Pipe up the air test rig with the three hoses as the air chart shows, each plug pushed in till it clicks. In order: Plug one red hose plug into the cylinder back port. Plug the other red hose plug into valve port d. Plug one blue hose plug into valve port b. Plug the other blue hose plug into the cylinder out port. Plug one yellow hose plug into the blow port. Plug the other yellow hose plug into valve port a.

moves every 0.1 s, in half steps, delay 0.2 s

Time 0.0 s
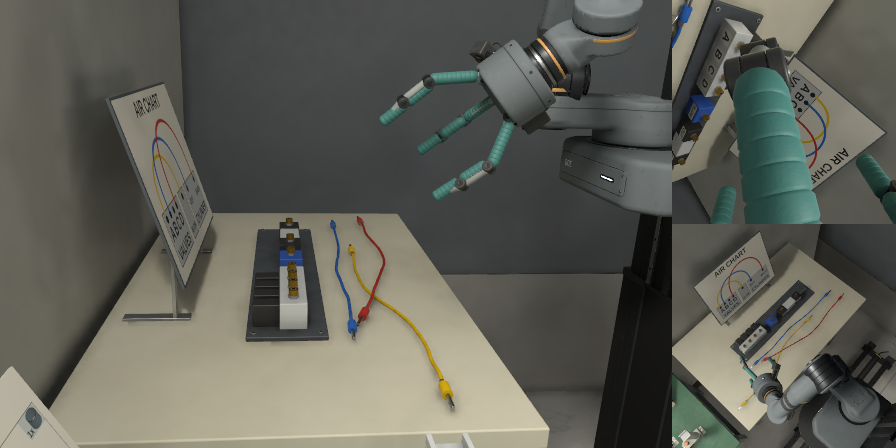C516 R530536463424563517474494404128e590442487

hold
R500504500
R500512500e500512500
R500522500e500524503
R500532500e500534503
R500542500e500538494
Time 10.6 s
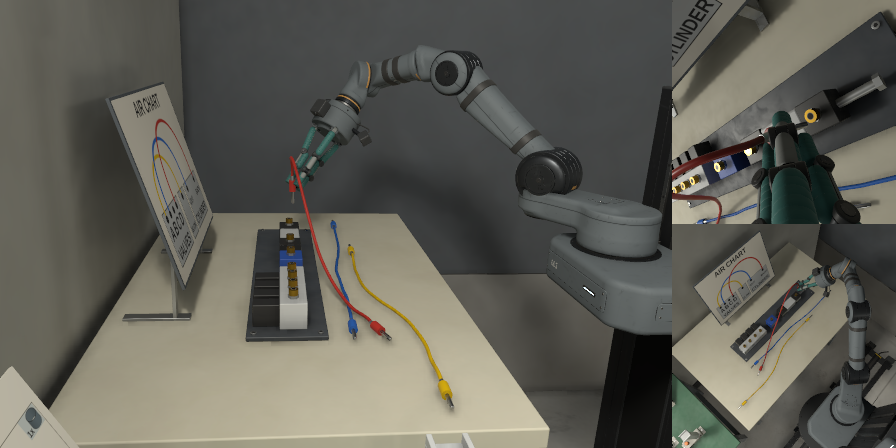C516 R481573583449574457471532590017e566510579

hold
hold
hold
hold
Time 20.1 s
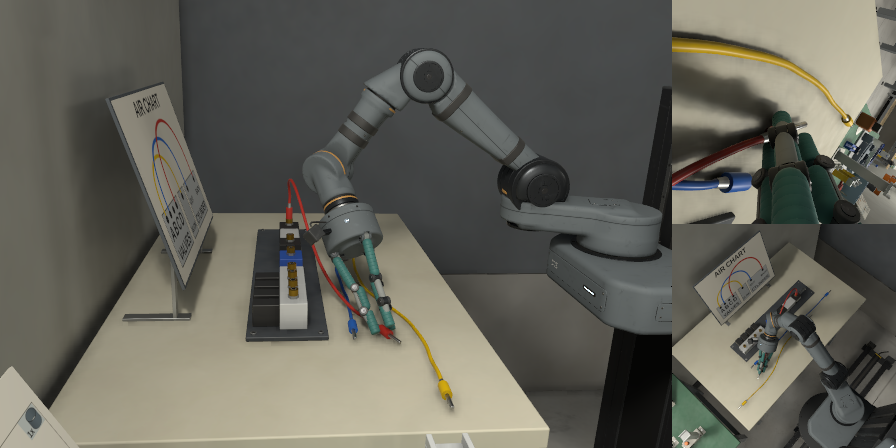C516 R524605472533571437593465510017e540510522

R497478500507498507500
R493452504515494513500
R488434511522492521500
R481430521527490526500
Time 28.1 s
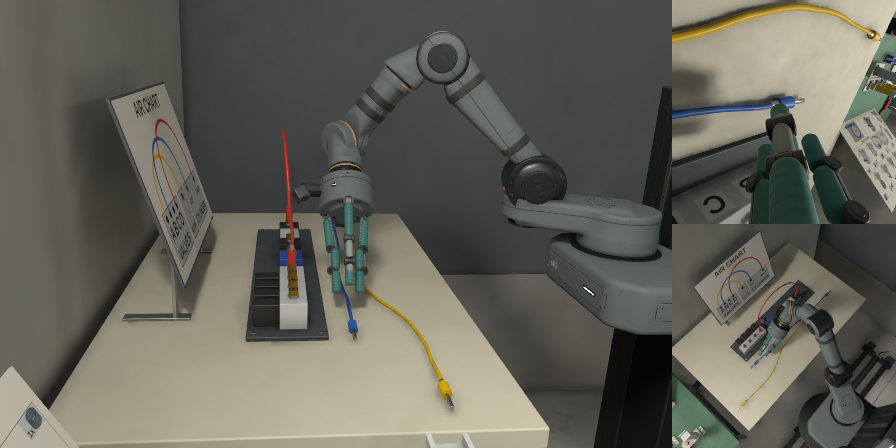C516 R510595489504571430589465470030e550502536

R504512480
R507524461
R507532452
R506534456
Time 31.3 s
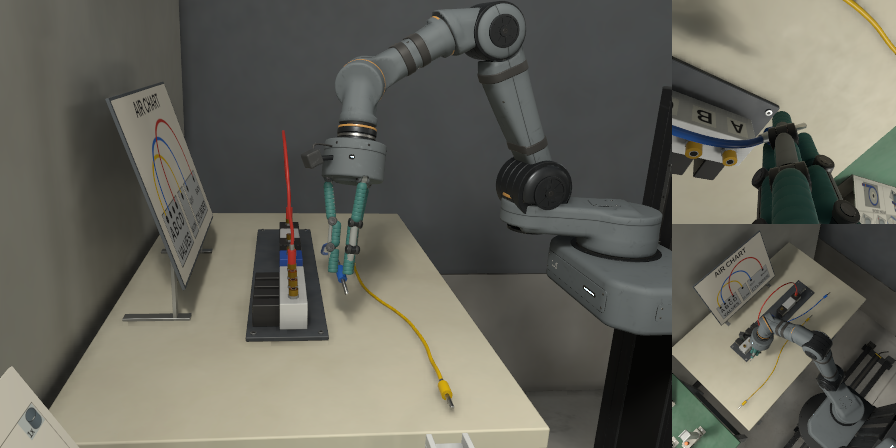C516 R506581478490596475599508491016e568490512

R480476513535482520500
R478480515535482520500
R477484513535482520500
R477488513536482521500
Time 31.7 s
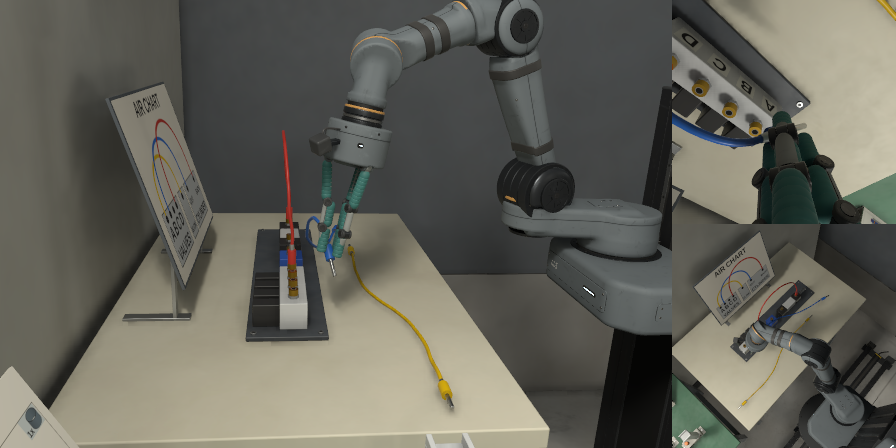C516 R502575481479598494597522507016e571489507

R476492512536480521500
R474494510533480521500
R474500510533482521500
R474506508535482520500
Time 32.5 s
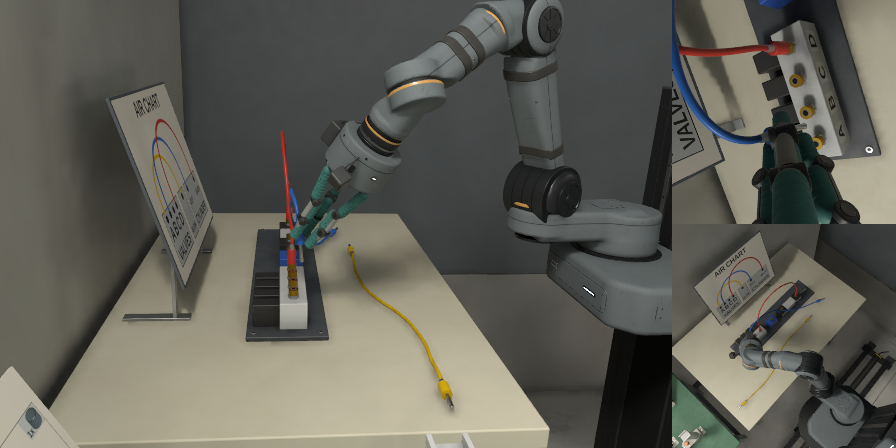C516 R491572485447579530580535549016e574489494

R497520500
R501506499503498500500
hold
hold
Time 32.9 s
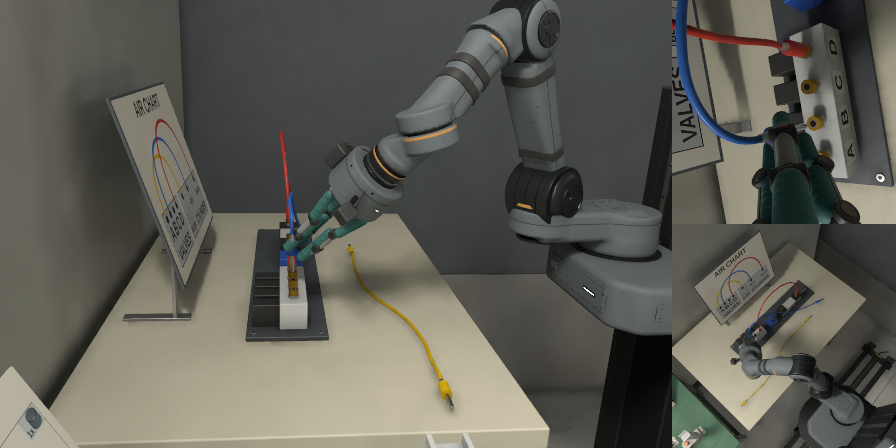C516 R488577485439571535574535558016e572491489

R499502501
hold
hold
hold
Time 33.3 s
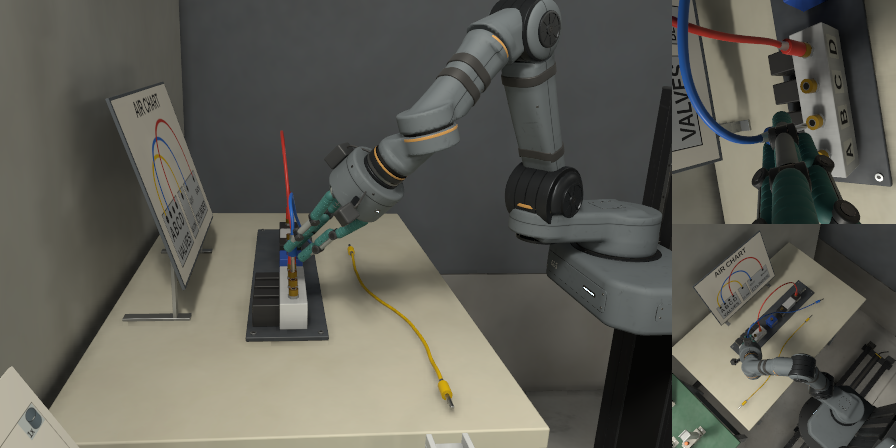C516 R489578485439571535574535558016e572491489

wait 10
R503506500503500503500
R504514499505500506500
R503514497
R501510499
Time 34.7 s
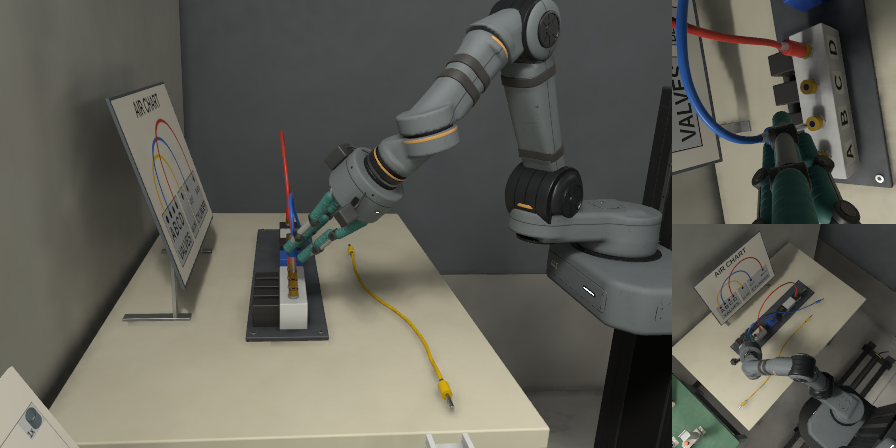C516 R489579485438570536573535559016e571491488

R501512501
R500514503
R500516500
R500518500
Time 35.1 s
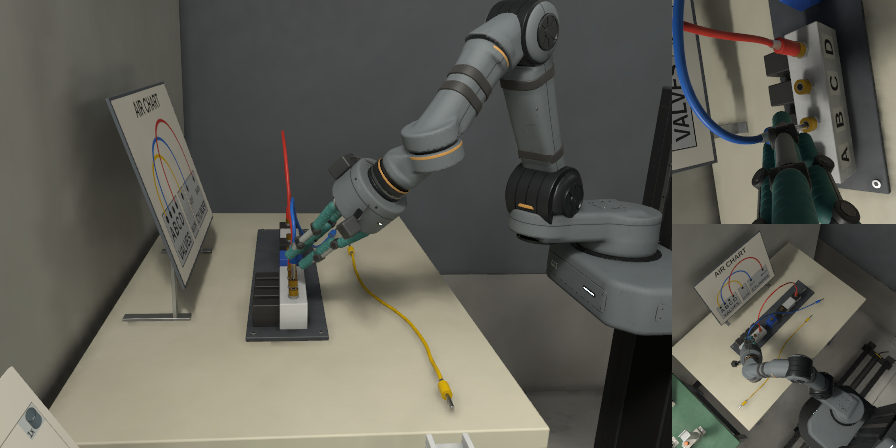C516 R489581485437569537573535559016e570492487

R500518500
R500522500
R500526500
R500526500
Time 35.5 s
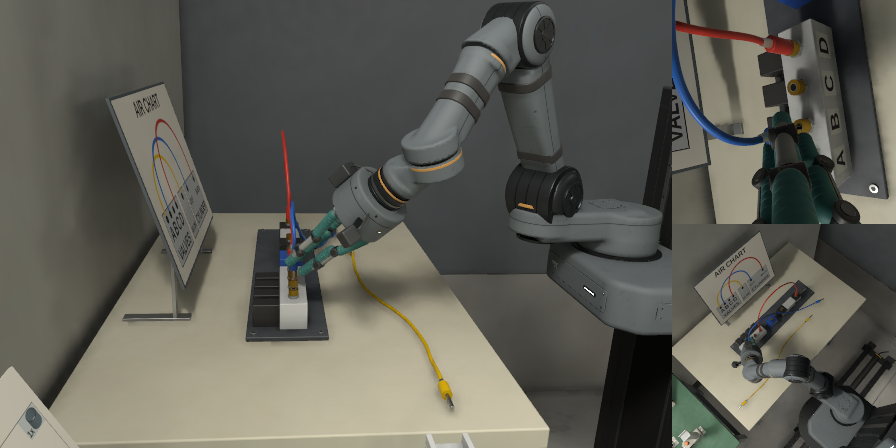C516 R489584485436568537572536559017e568493485

R500530500
R500536500
R500528500
hold
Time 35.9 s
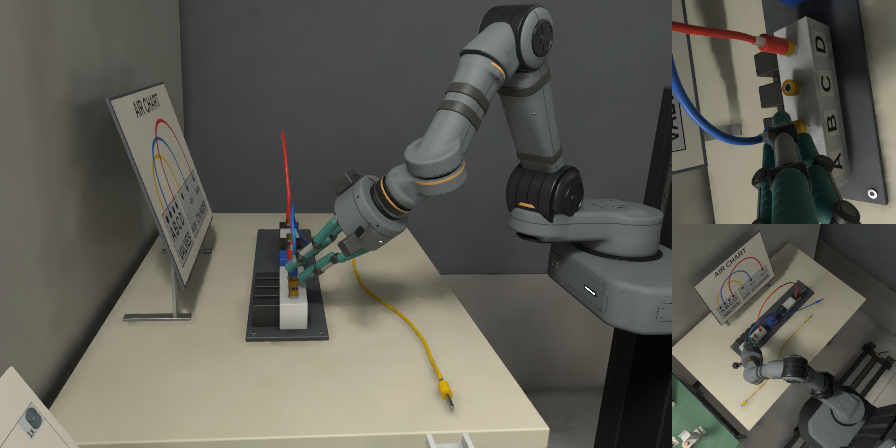C516 R489588485436567537572536559017e566495483

hold
hold
R500508500
R500500500
R501498499
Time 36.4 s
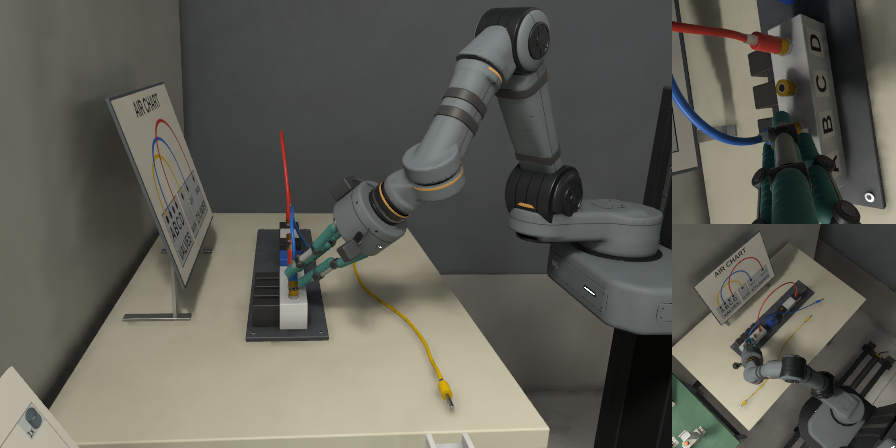C516 R489588485435567537572537559017e566495483

hold
hold
R501498499500500500513
hold
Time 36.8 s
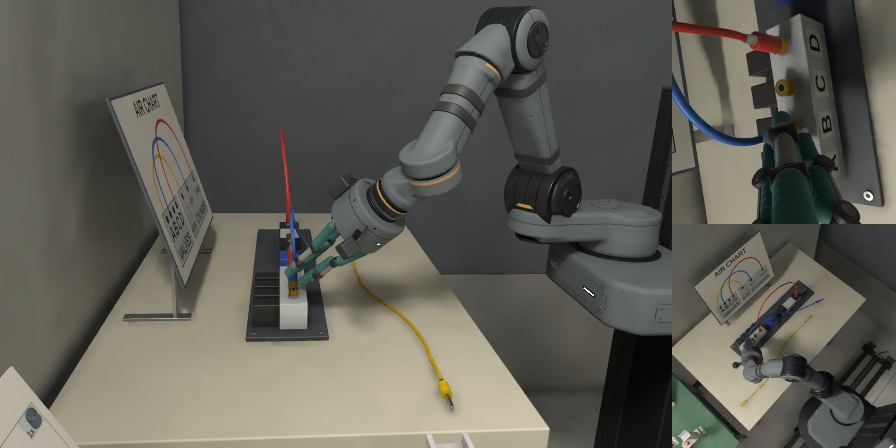C516 R489588485437568537573535559017e566494484

hold
hold
hold
hold
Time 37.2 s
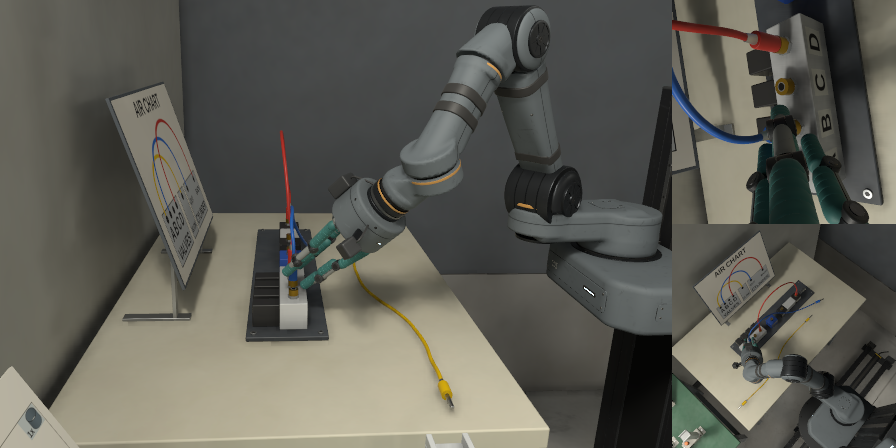C516 R489588485437568537573535559030e566494484

R517490503500498500500
R546474506501496499500
R568460524510488490500
R575454551522476480500
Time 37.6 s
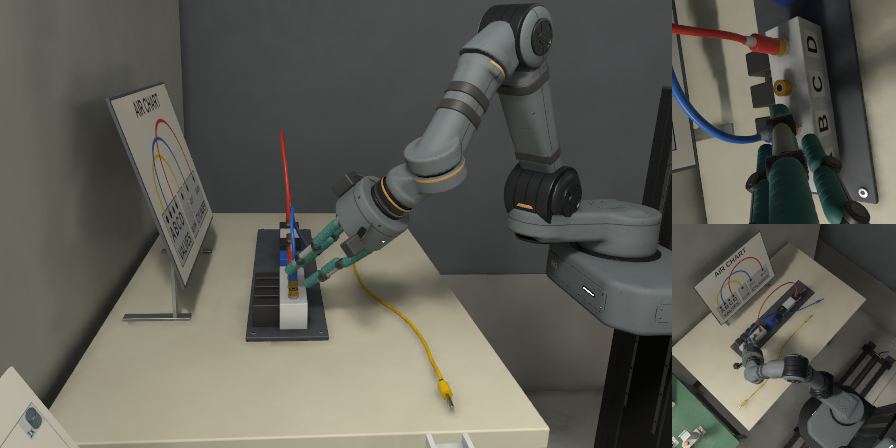C516 R492587485437569536572535560030e568493485

R565458579529468473500
R550466601534466469500
R534476613535466465500
R521482617535468459500
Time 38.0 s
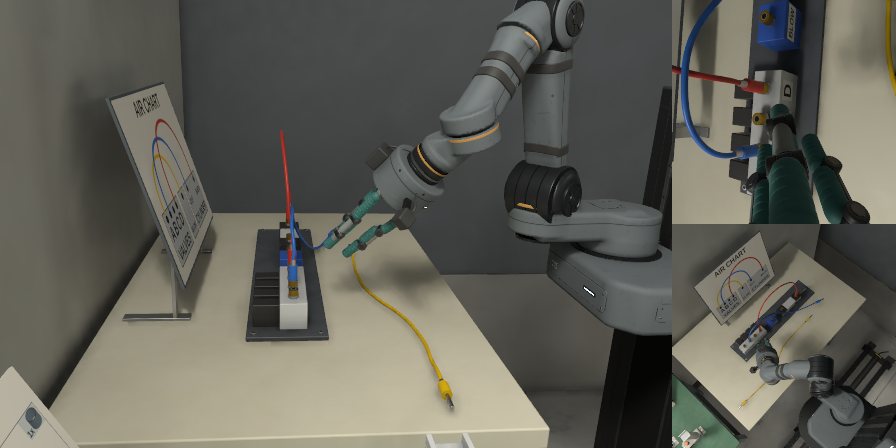C516 R508576501441572536560509580030e587485504

R511488621536470456500
R501494622534470455500
R490500619532470452500
R480504617530470447500
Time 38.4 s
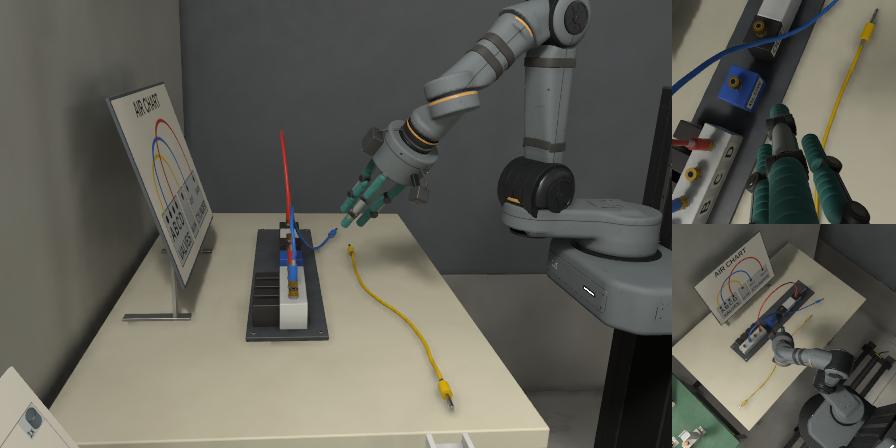C516 R511573527456579543535471589030e591485516

R475512611528470444500
R472516605526470443500
R469520599523470443500
R468526595521470443500
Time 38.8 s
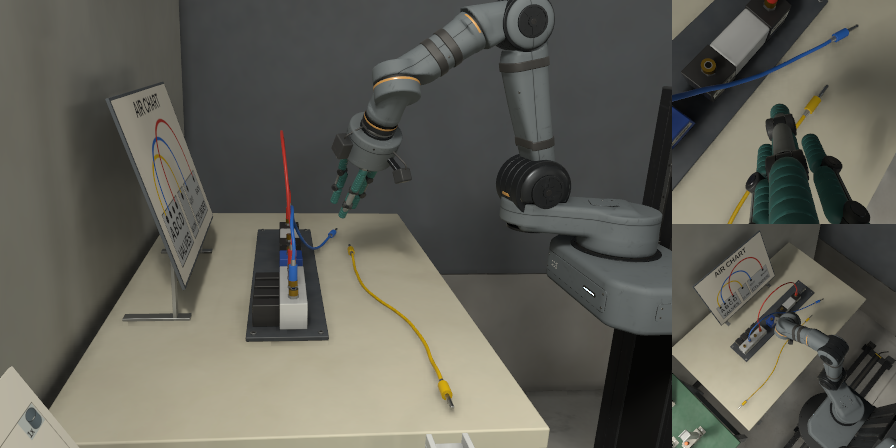C516 R507575549477583550502449586030e579487520

R470532591519470444500
R473536588516468444500
R477540581515468445500
R484546574513470447500
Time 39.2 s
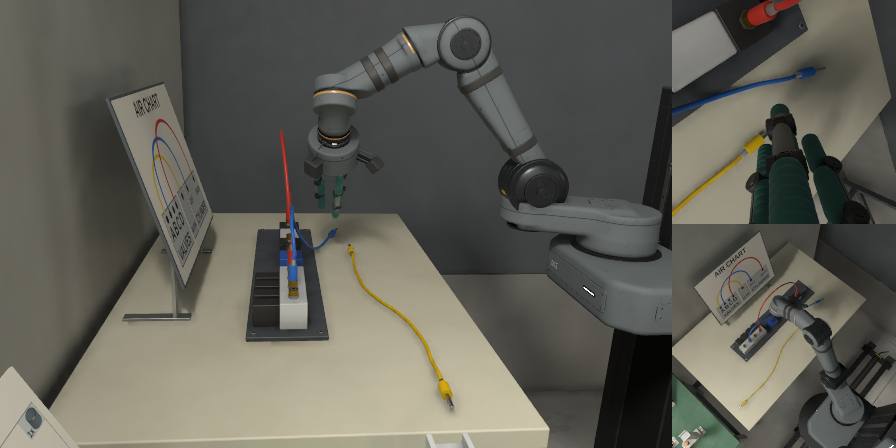C516 R501582570502581559459447574030e556496525

R491546561510474458500
R495544548508482473500
R500530533505488487500
R501512513
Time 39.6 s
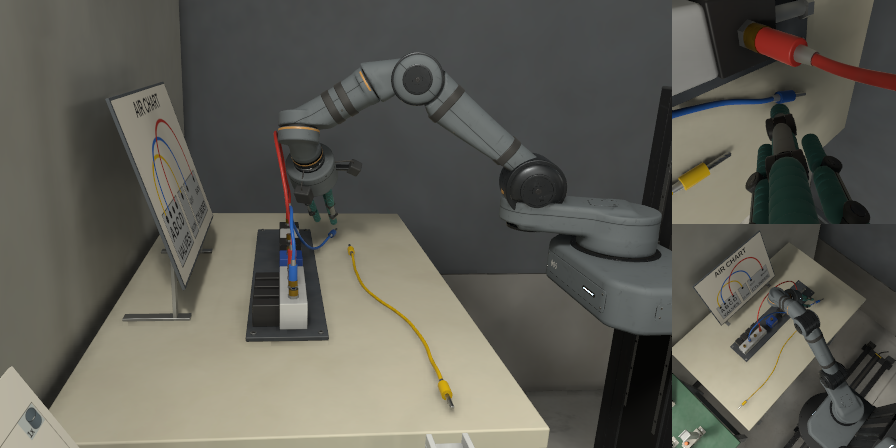C516 R498592586519572566429463560030e539511530

hold
hold
hold
R504512519501500499500
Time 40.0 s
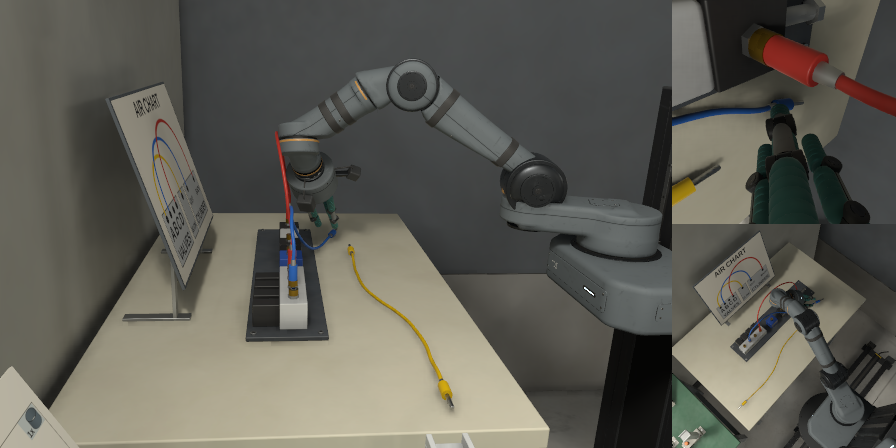C516 R499595588519571568426465557030e537514532

R508526539
R511534547
R511534544
R509528533
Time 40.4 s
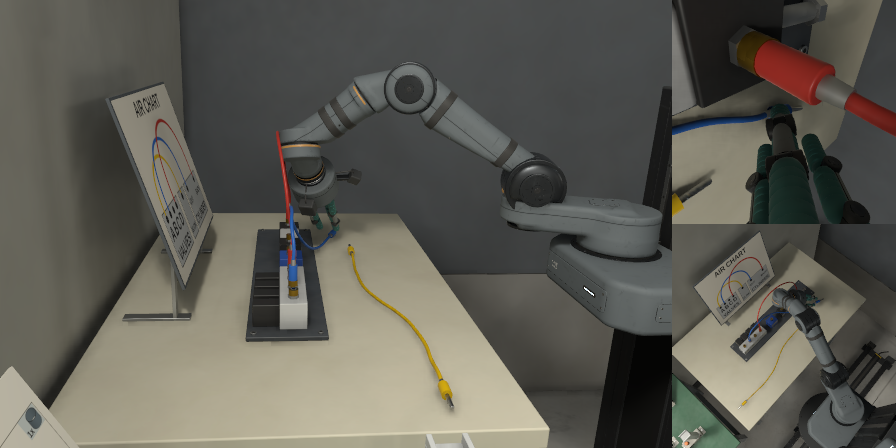C516 R500598594519570568426465557030e536516535

R506520524
R502512514
R503508509501500501500
hold
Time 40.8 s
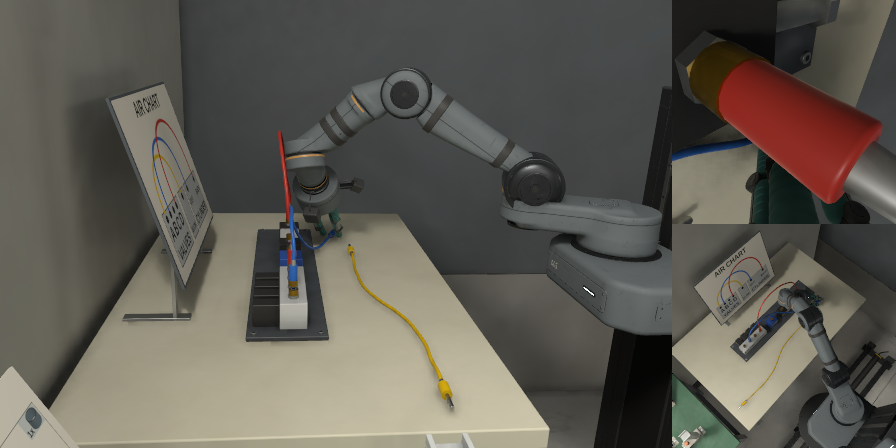C516 R501604601519570568426465557030e535518540

hold
hold
R501504504500500500490
R501504504500500500490
R501504504500500500490
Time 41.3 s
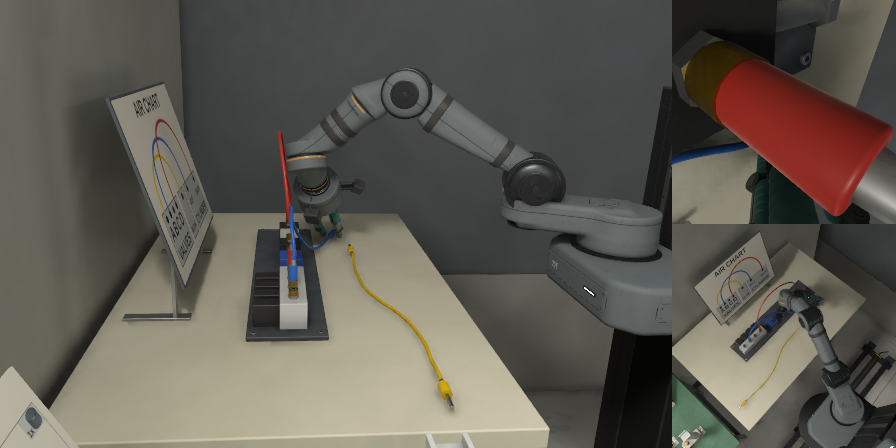C516 R501604601518570569426464557030e536519540

R500504503500500500474
hold
hold
R500500500
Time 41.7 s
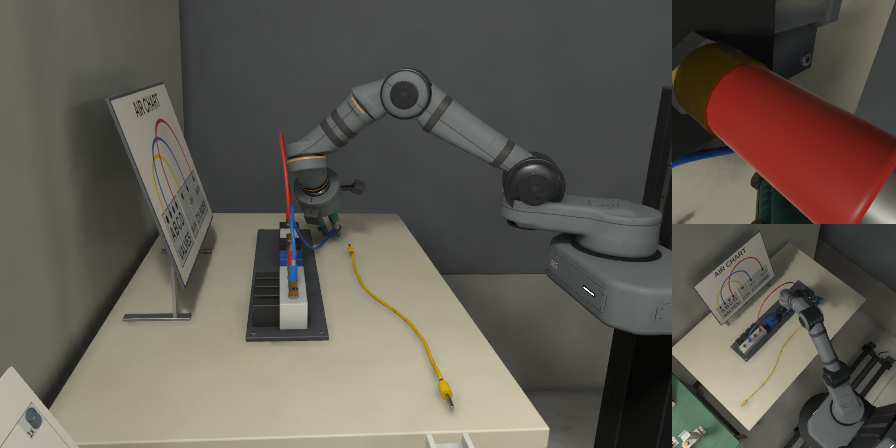C516 R502605601519570569426464557018e535519541

hold
hold
hold
hold
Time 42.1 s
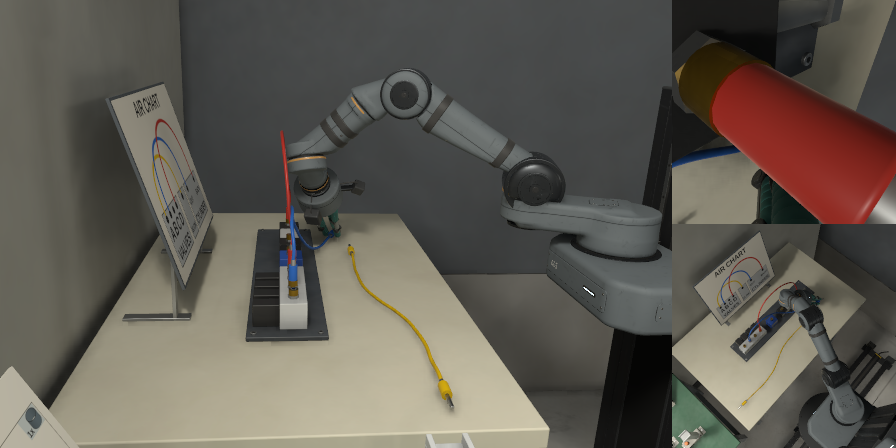C516 R502605601519570569426464557017e535519541

hold
R499474496491504505500
R497448491483506511500
R495434483474510516500
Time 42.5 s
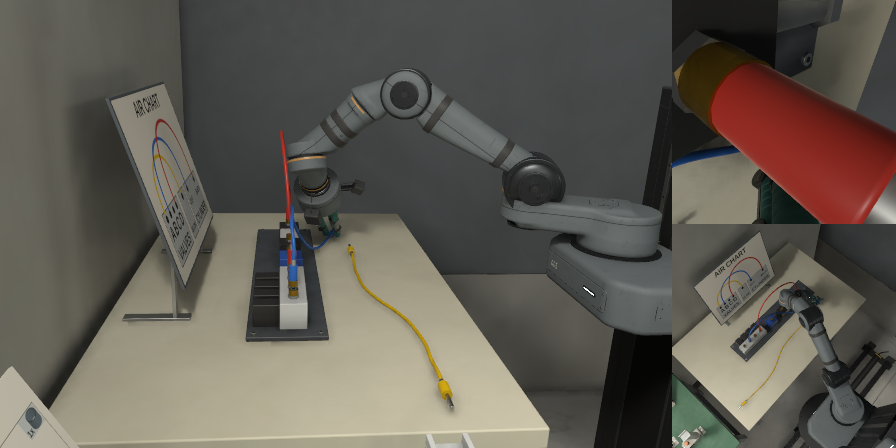C516 R502604601519571568426464557016e535519541

R491432473467512520500
R486436458464514523500
R486446453464514523500
R486454450464512523500
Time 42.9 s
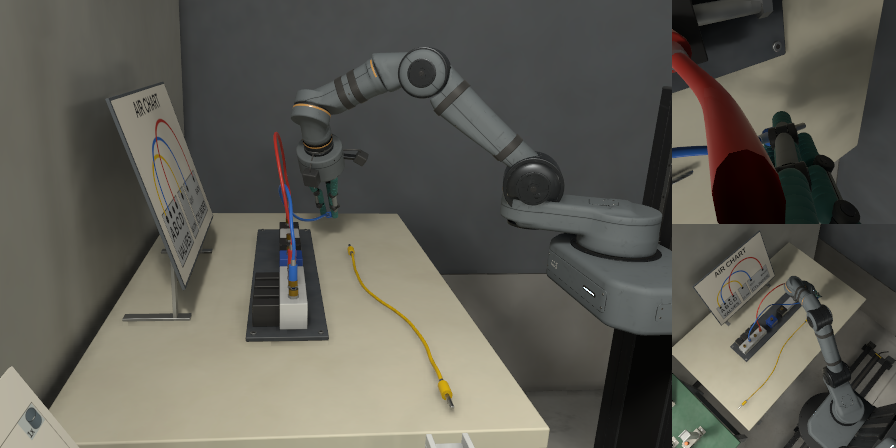C516 R500590596512586550436468570016e544509543

R485460448461512523500
R485466446461514523500
R485470446461514523500
R485474446462512524500
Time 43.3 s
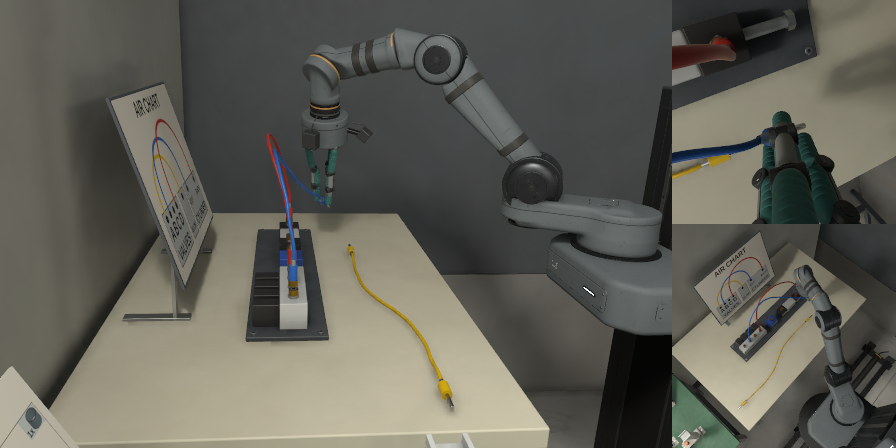C516 R496579584498598521450481584016e553502548

R486478447462514524500
R486482447462514524500
R485484446461512523500
R484488447461512523500
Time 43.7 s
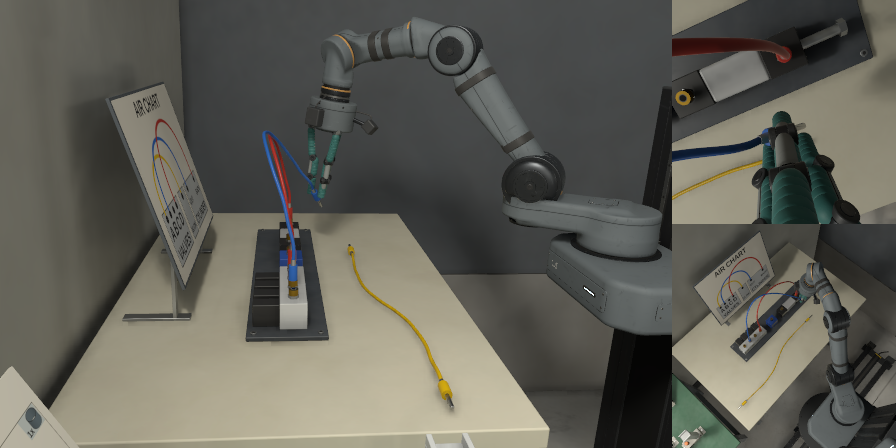C516 R493574572481598494461498592016e561498551

R482492448462514524500
R479496448462514524500
R479498451464514523500
R476508457465512521500
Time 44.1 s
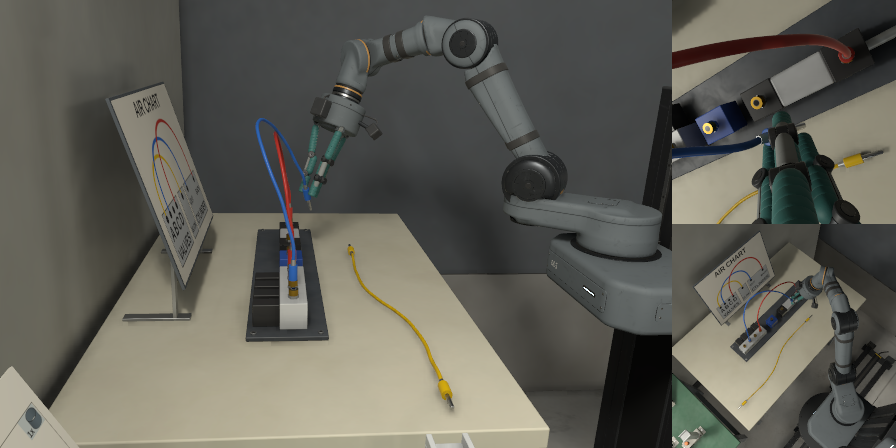C516 R489572562465590473468515593016e566496553

R473516465467512520500
R478528479475510515500
R488534490484506509500e491512525
R495524494
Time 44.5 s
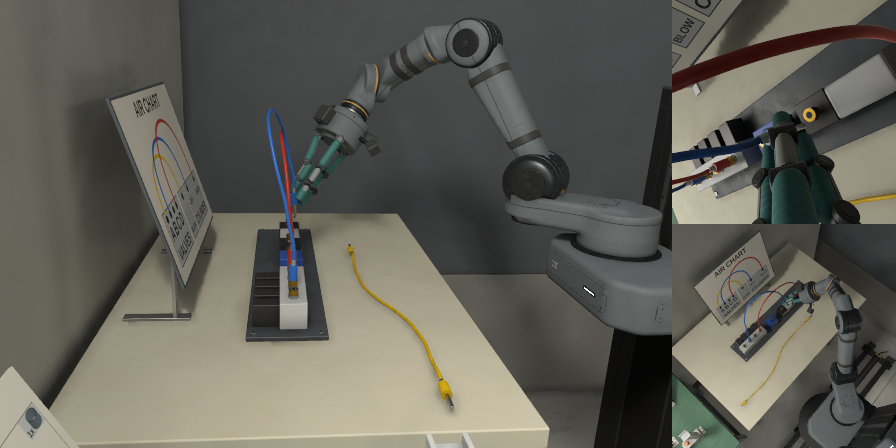C516 R484574553449574457472533590016e568495556

hold
R501502499500500500500
hold
hold
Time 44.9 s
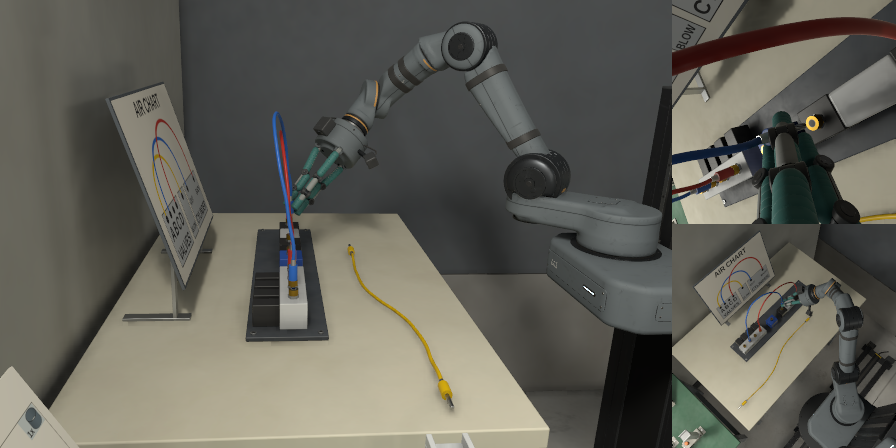C516 R483578552446570454473537589016e567497559

hold
hold
R500508500
R500518500500498503500
R500518500
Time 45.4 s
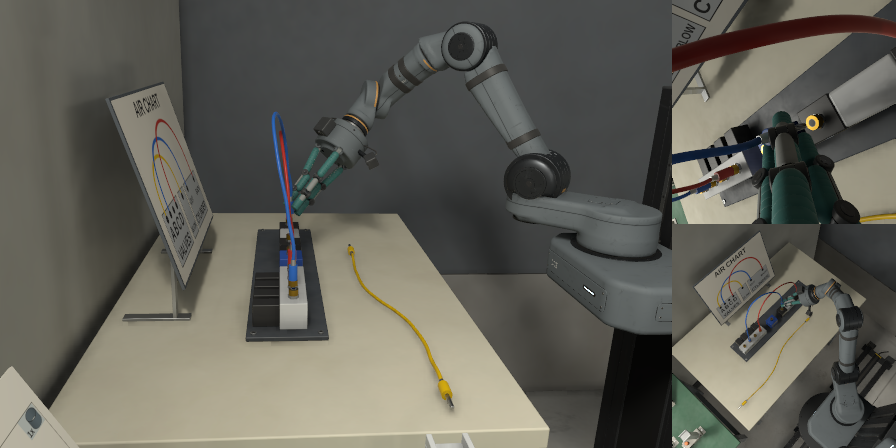C516 R483578552446570454473537589016e567497559

R500514500
R501512499
R501514499
R500516500
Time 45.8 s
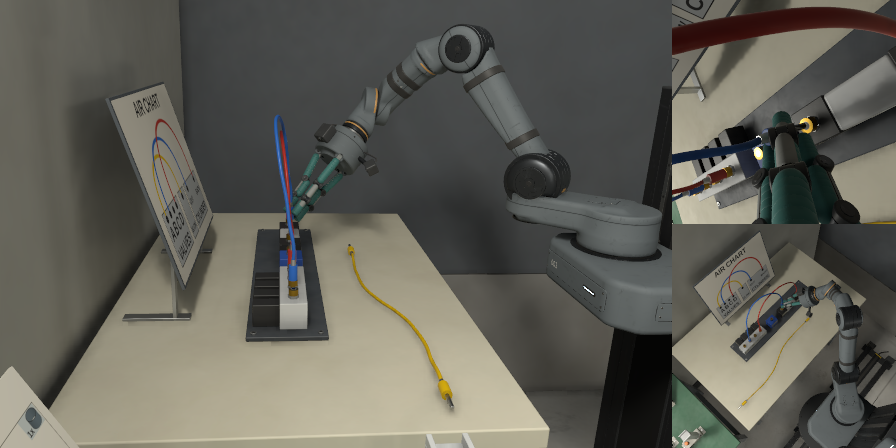C516 R483581552445569453471537589016e566498560

R500518500
R500518500
R500522500
R500528500
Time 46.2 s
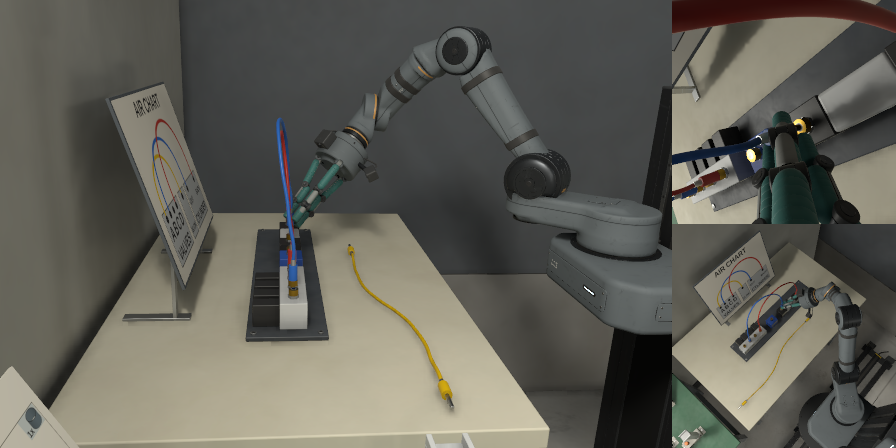C516 R483584552445569453471537588016e565499561

R500526500
R501532501
R500538500
R500532500
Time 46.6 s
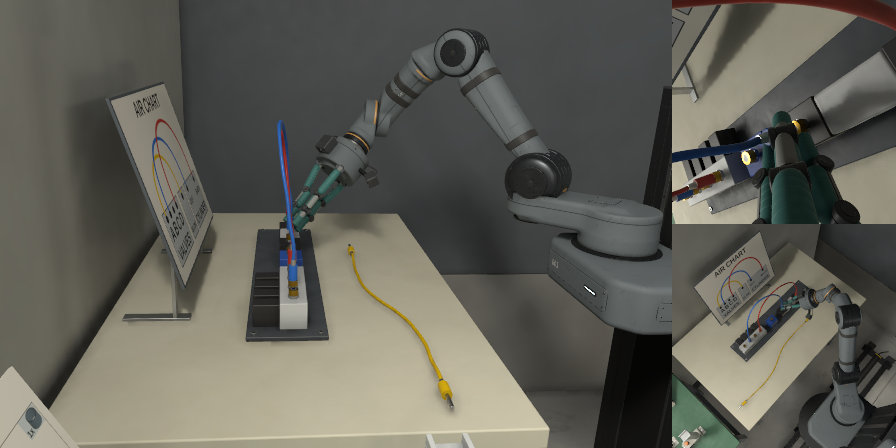C516 R483587552444568453471537588017e563500562

hold
hold
R501508501
R501498501
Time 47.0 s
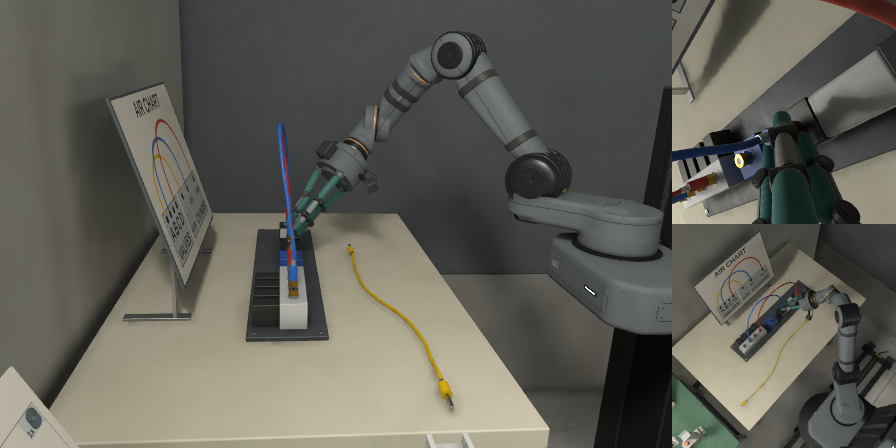C516 R483589552444568453471537588017e562501563

R501496501
hold
hold
R501496501500500500513
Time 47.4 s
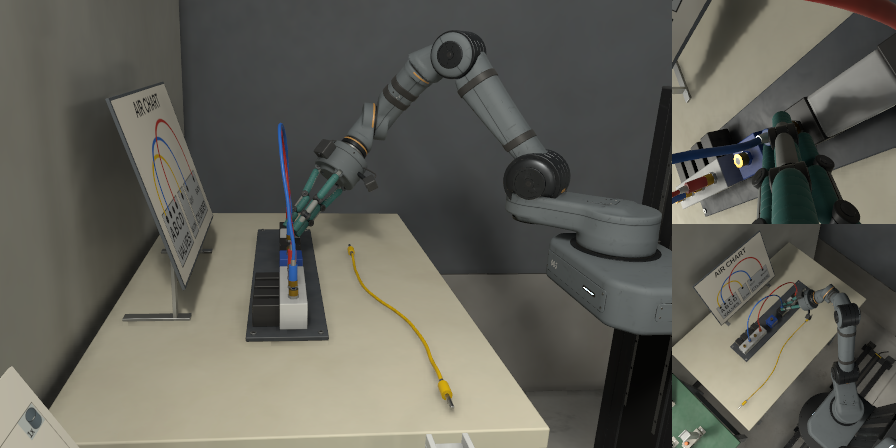C516 R483589552445570453471537589016e563501562

hold
hold
hold
hold
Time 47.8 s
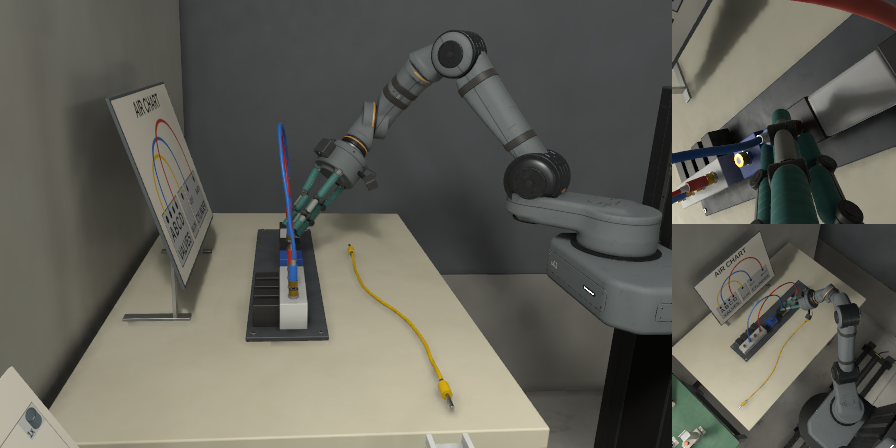C516 R483589552445570454472537589028e563500562

hold
R515492502503500500500
R545478507504498499500
R559474508516492494500
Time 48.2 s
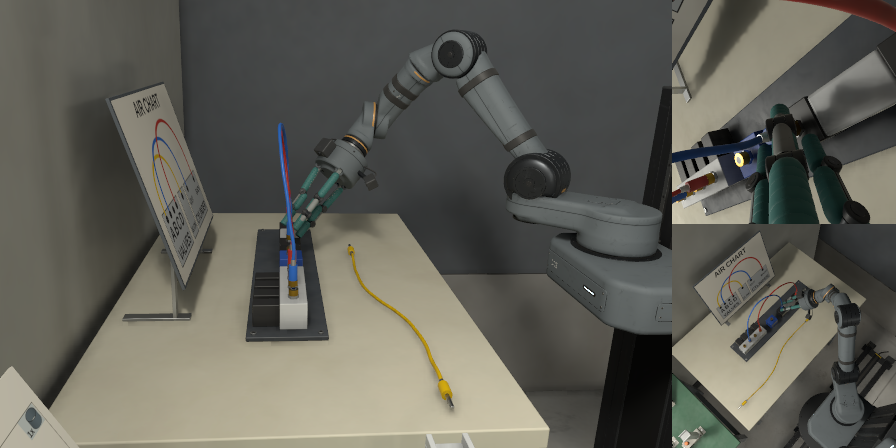C516 R484588553445570454471536589030e564500561

R550484500532484487500
R536496494543478479500
R529498493548476478500
R530498494548476478500
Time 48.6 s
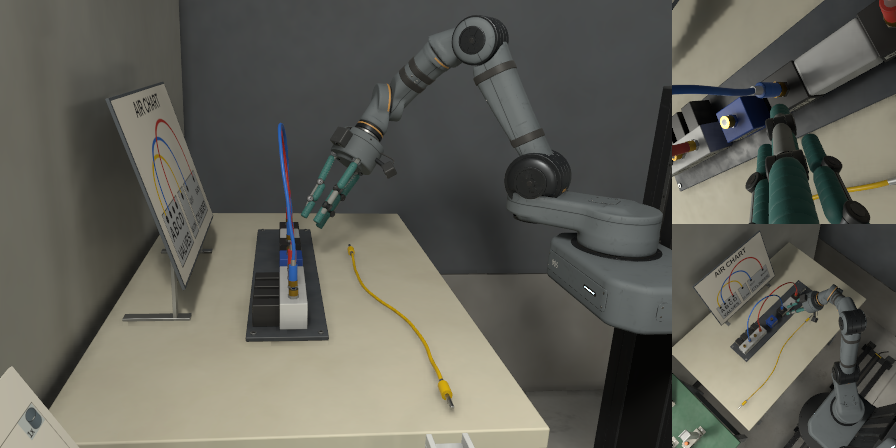C516 R495584553456583465465520591030e572493553

R533498494548476478500
R530500494549476479500
R529502493549476479500
R529504493550478478500
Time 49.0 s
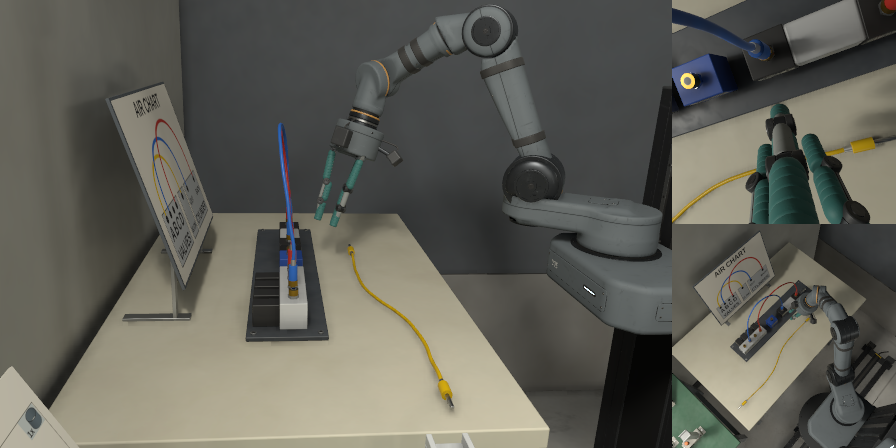C516 R502584552474596491449494586030e573489540

R529506493550478478500
R526508492549476479500
R526512495549476479500
R524516499550478478500
